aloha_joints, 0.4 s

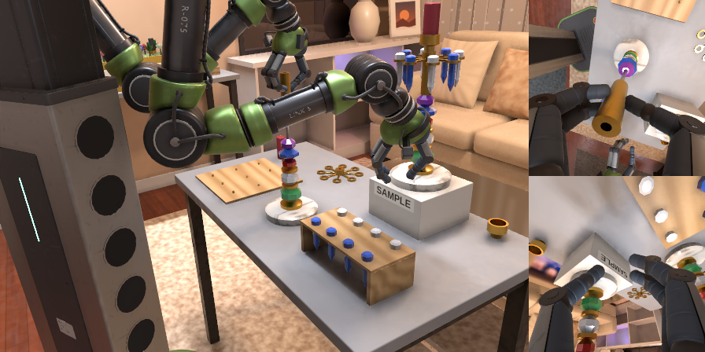R joints 49 -21 126 5 -62 -158, 338 -439 179, 31 14 -94, -42 91 0, 31, tips 0 -24 146, 12 24 147, -12 24 147. L joints -51 22 108 -15 -103 -157, 401 -147 317, -17 7 -98, 92 -35 -18, 13, tips 0 15 128, 12 -15 130, -12 -15 130. Torso joints 678. Base. Camera -498 -659 538, 77 51 -39, 52 -85 -7
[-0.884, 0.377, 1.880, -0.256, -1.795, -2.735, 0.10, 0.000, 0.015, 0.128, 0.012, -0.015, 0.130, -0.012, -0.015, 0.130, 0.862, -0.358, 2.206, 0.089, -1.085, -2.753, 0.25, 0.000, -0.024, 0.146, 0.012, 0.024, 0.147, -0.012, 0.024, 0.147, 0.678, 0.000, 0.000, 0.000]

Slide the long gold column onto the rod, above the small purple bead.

[-0.885, 0.293, 1.781, -0.250, -1.618, -2.688, 0.00, 0.000, 0.008, 0.124, 0.012, -0.007, 0.126, -0.012, -0.006, 0.125, 0.863, -0.358, 2.206, 0.090, -1.084, -2.754, 0.25, 0.000, -0.025, 0.146, 0.012, 0.024, 0.146, -0.012, 0.024, 0.146, 0.678, 0.000, 0.000, 0.000]
